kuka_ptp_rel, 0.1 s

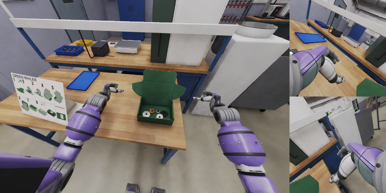R joints 16 26 -3 97 12 -36 87, 561 -288 176, 68 53 -50, 61 -79 0, 81, tips 15 1 125, 21 96 125, 4 97 125, -12 98 122. L joints 17 22 -5 98 8 -38 88, 566 252 174, 68 -54 -50, -62 -78 0, 54, tips 15 -12 124, 21 -81 125, 4 -81 126, -13 -82 122. Torso joints 531. Base. Head 7 47. Camera 91 10 627, 67 9 -73, 13 -99 0

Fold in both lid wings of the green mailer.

R: PTP_REL {A1 2.58, A2 -1.85, A3 -0.69, A4 -2.93, A5 -1.35, A6 0.56, A7 -0.29}
R: GRIP(63.0)
R: SET_thumb({thumb_x 0.0, thumb_y 1.2, thumb_z 0.1})
R: SET_index({index_x 0.0, index_y -4.2, index_z 0.2})
R: SET_middle({middle_x 0.0, middle_y -4.5, middle_z 0.0})
R: SET_ring({ring_x 0.0, ring_y -4.5, ring_z 0.0})
L: PTP_REL {A1 2.57, A2 -1.57, A3 -0.76, A4 -3.03, A5 -1.03, A6 0.43, A7 -0.31}
L: GRIP(57.2)
